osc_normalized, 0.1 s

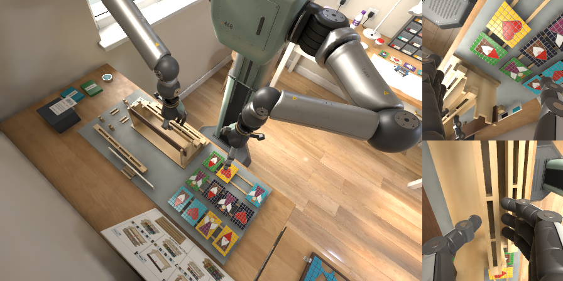R 417 -75 991, -7 -1 -100, -100 1 7, 26, tips 0 -24 145, 23 19 147, 0 19 147, -23 19 147. L 395 179 1042, 9 -16 -98, 83 55 -1, 126, tips 0 76 145, 23 -74 147, 0 -74 147, -23 -74 147. Base. Camera 776 296 1742, -45 -23 -86, -60 79 11

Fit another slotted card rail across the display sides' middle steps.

[0.038, -0.032, 0.092, 0.000, 0.000, 0.000, 0.50, 0.000, 0.000, 0.000, 0.000, 0.011, 0.000, 0.000, 0.011, 0.000, 0.000, 0.011, 0.000, 0.000, 0.000, 0.000, 0.000, 0.000, 0.000, -1.00, 0.000, 0.000, 0.000, 0.000, 0.000, 0.000, 0.000, 0.000, 0.000, 0.000, 0.000, 0.000, 0.000, 0.000, 0.000]
